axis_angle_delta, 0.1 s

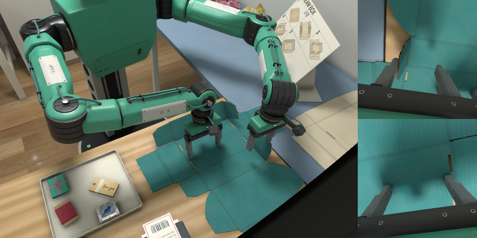R 603 39 816, 22 -3 -98, -14 -99 0, 100. L 719 166 870, -1 -7 -100, -14 -99 7, 67. Base. Camera 1005 -369 1585, -54 40 -74, 59 81 1

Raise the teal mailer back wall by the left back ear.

right position: 0.0 -0.1 -1.3; rotation: -0.32 0.55 0.77 0.6; gripper: 10.0
left position: 0.2 0.8 -0.5; rotation: 0.99 -0.11 0.01 2.3; gripper: 6.2
base: 0.0 0.0 0.0
